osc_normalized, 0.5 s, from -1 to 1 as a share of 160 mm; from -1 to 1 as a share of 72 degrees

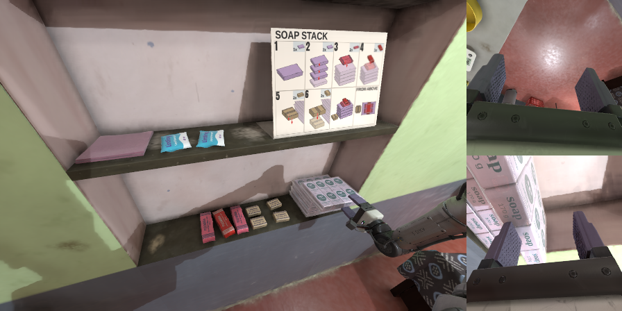R 217 -739 175, 87 -50 -1, 1 0 100, 70. L 485 387 409, 0 0 -100, 0 -100 0, 94. Head -42 33. Camera 226 -60 716, 62 -57 -54, -67 -74 0

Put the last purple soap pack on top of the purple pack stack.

[0.304, -0.170, 0.005, -0.002, 0.001, 0.000, -0.49, 0.002, -0.002, 0.000, 0.000, 0.000, 0.000, -1.00, 0.000, 0.000]
